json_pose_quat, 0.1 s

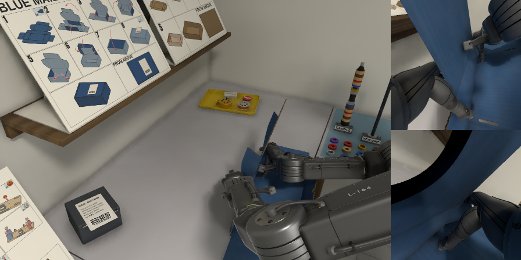R 534 -152 795, 44 -24 -87, 45 -77 44, 81, tips 13 -12 102, 17 91 103, 4 89 105, -10 107 92, -24 90 85. L 513 53 820, -1 -34 -94, -71 67 -24, 81, tips 14 10 102, 17 -95 100, 3 -94 102, -10 -92 101, -24 -89 85. Base. Camera 214 721 1507, 48 -69 -54, -82 -57 0
{"right": {"position": [0.534, -0.152, 0.795], "rotation": [0.185, 0.924, 0.282, 0.182], "gripper": 0.081, "thumb": [0.013, -0.012, 0.102], "index": [0.017, 0.091, 0.103], "middle": [0.004, 0.089, 0.105], "ring": [-0.010, 0.107, 0.092], "little": [-0.024, 0.090, 0.085]}, "left": {"position": [0.513, 0.053, 0.820], "rotation": [0.069, 0.376, -0.910, 0.160], "gripper": 0.081, "thumb": [0.014, 0.010, 0.102], "index": [0.017, -0.095, 0.100], "middle": [0.003, -0.094, 0.102], "ring": [-0.010, -0.092, 0.101], "little": [-0.024, -0.089, 0.085]}, "base": [0.000, 0.000, 0.000]}

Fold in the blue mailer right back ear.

{"right": {"position": [0.534, -0.151, 0.792], "rotation": [0.190, 0.922, 0.283, 0.181], "thumb": [0.012, -0.013, 0.101], "index": [0.017, 0.089, 0.104], "middle": [0.003, 0.088, 0.105], "ring": [-0.010, 0.106, 0.093]}, "left": {"position": [0.512, 0.062, 0.820], "rotation": [0.054, 0.426, -0.887, 0.169], "thumb": [0.013, 0.012, 0.102], "ring": [-0.010, -0.091, 0.102]}}
